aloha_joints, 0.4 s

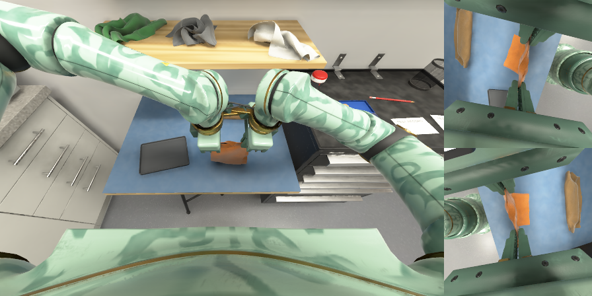R joints 65 28 -63 129 111 -133 44, 376 -69 1013, 20 16 -97, 98 1 20, 5. L joints 108 18 -107 122 106 -85 39, 375 21 1012, 20 -7 -98, -98 1 -21, 4. Torso joints 359. Base. Head 0 58. Camera 127 0 1381, 53 0 -85, 0 -100 0
[1.893, 0.315, -1.861, 2.122, 1.843, -1.492, 0.683, 0.04, 1.127, 0.497, -1.098, 2.251, 1.941, -2.319, 0.763, 0.04, 0.359, 0.000, 0.000, 0.000, -0.001, 1.013]

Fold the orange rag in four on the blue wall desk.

[1.837, 0.300, -1.890, 2.161, 1.826, -1.461, 0.727, 0.00, 1.053, 0.507, -1.129, 2.296, 1.934, -2.309, 0.805, 0.05, 0.360, 0.000, 0.000, 0.000, -0.001, 1.012]
